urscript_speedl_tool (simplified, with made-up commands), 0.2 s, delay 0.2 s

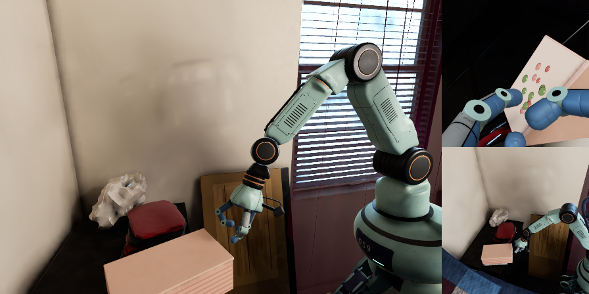R 26 382 559, -36 91 -23, -76 -42 -49, 9, tips 0 0 147, 16 9 108, -16 9 108. Camera 492, -1 22 98, 100 2 0

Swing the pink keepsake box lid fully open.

speedl(in_tool([-0.021, 0.059, 0.051, -0.04, -0.01, 0.04]), a=5)
rq_move(238)
set_thumb([0.000, 0.000, 0.000])
set_index([0.000, 0.000, 0.000])
set_middle([0.000, 0.000, 0.000])
